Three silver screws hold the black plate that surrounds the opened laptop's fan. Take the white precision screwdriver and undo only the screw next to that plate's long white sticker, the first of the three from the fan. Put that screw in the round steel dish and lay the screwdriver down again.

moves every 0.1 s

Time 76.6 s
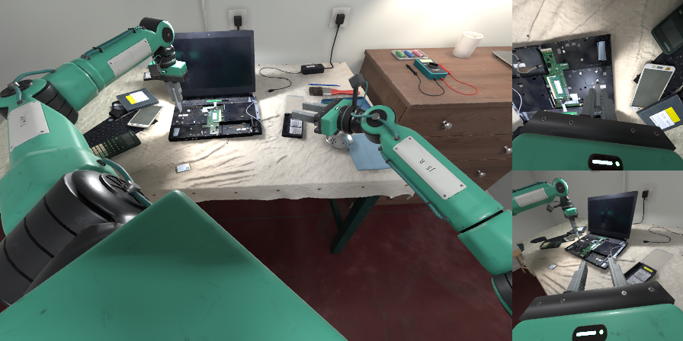C549 R530596391428526564566500575040e604590269 L429618434500600500405500530012e391569349

L499499499501561499500
L499498499501562499500
L499498498502560500500
L500499499502561500500
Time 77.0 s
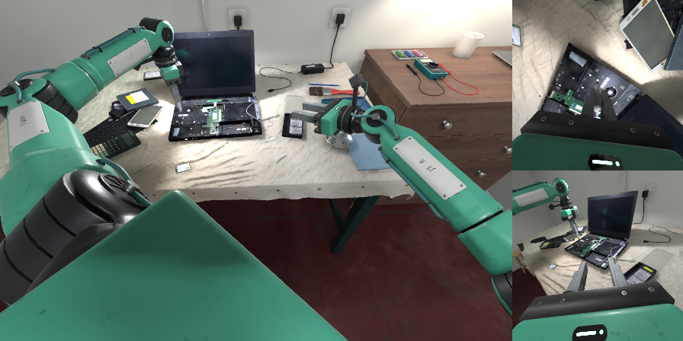C549 R530596391428526564566500575040e604590269 L428618434500600500464500593012e391569349

L500499499501562500500
L500498500501561499500
L500499499501561499500
L500498499502561499500
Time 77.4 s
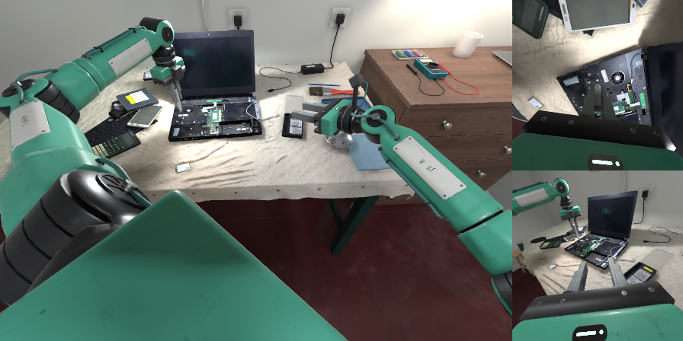C549 R530596391428526564566500575040e604590269 L428619435500600499551500586012e392569349

L500498499502561499500
L500498498502561500500
L501499499501561500500e503500502
L501499499501561500500
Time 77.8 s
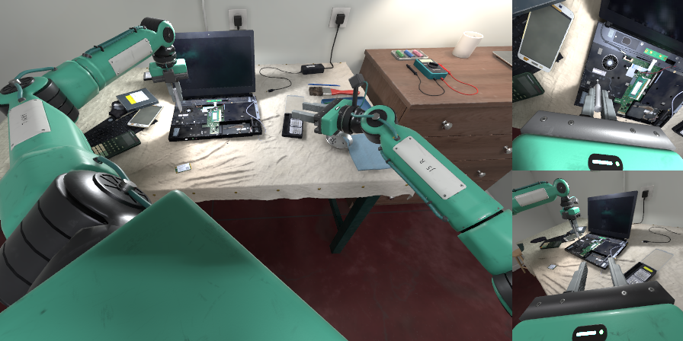C549 R530596391428526564566500575040e604589269 L429618435500600500599500514012e392568350

L501498499501558499500
L500499498501537499500
hold
hold
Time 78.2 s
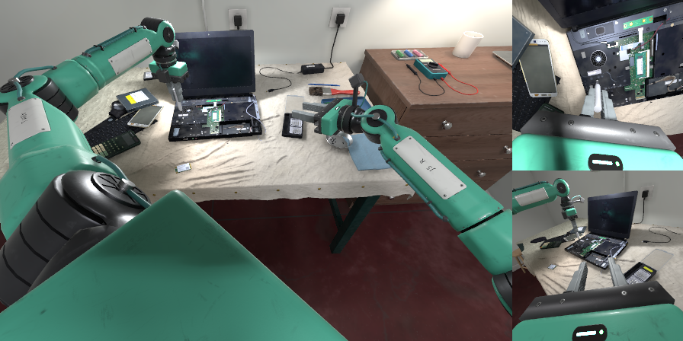C549 R530596391428526564566500575040e604589269 L429619435500600500596500471012e392567350

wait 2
L500499498
L499500498500490500500
L499500498500472500500
L500500498500458501500
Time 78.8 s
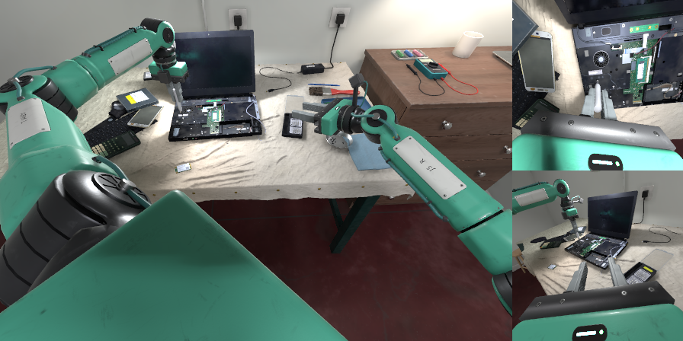C549 R530596391428526564566500575040e604589269 L429619435500600500599500489012e391567349

L500500498499454501500
L499501497499453500500
L499501497499452500500
L500501498499453501500
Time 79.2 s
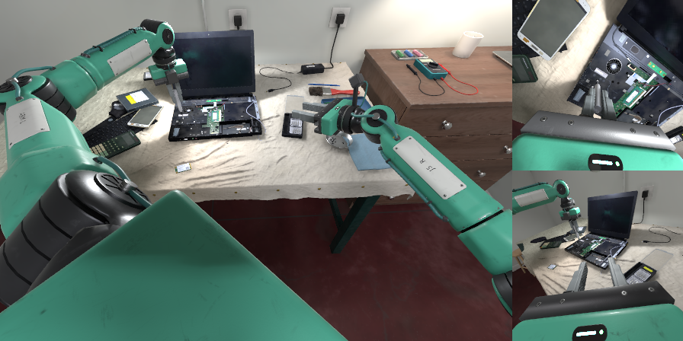C549 R530596391428526564566500575040e604589269 L428620435501600500583499555012e391567349

L500501498499454501500
L500500498499452500500
L500500498499452500500
L500501497499453500500
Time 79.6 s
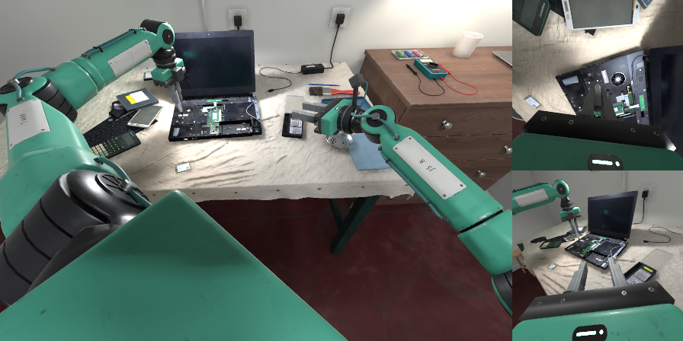C549 R530596391428526564566500575040e604590269 L428620435500600500529500596012e391568349

L500501497499453500500
L500501497499453500500
L500500497499452500500
L501501497499452501500
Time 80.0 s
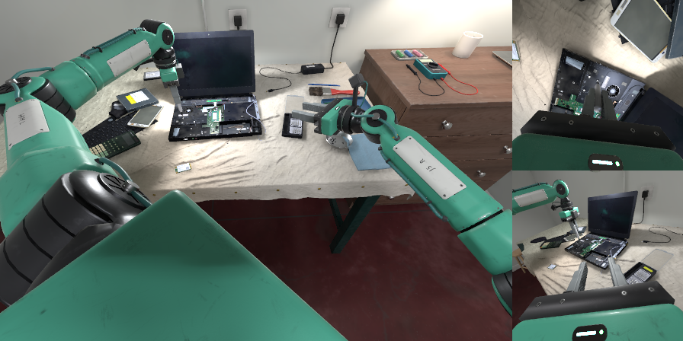C549 R530596391428526564566500575040e604590269 L428619435500600501461500592012e391567349

L500501498498453500500
L500501498498453500500
L501501497499453500500
L501501498499453501500
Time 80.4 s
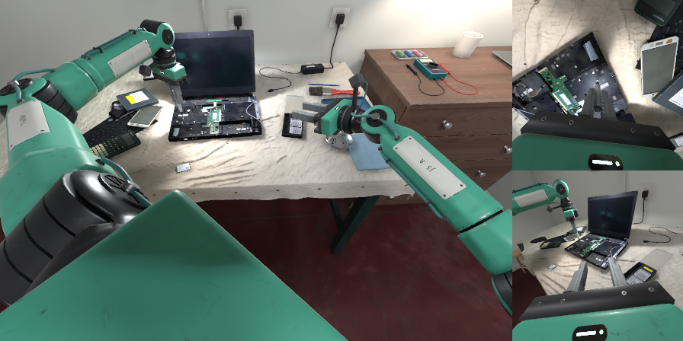C549 R530596391428526564566500575040e604590269 L428619434500600500411500546012e391568349

L501501498499453500500
L501501498499453500500
L501501498499452500500
L501500498499453500500
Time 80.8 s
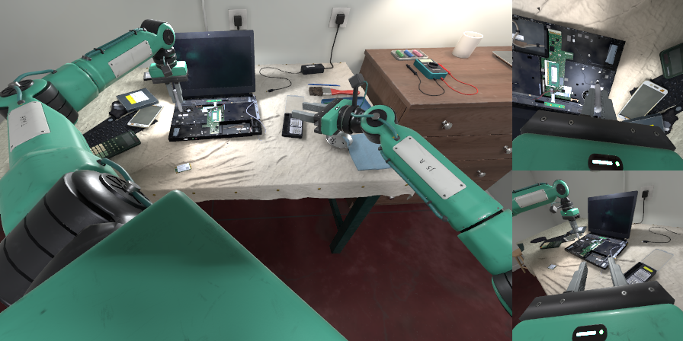C549 R530596391428526564566500575040e604589269 L429619435500600500402500478012e391569349

L501501498499453500500
L501501498499453500500
L500501498499452500500
L500501498499452500500
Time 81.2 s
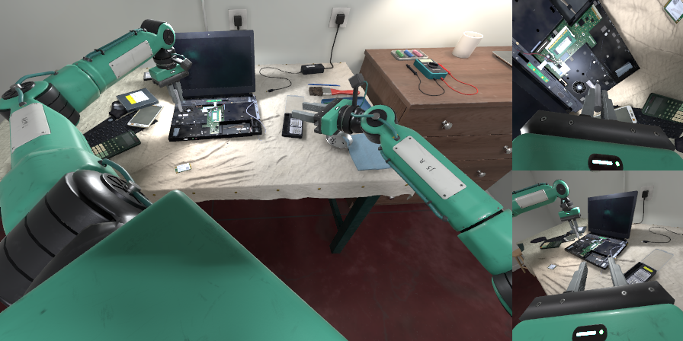C549 R530596391428526564566500575040e604590269 L429619435500600500439500421012e391570349

L500501498499452500500
L500501498499454500500
L500501498499454500500
L501501499498453501500
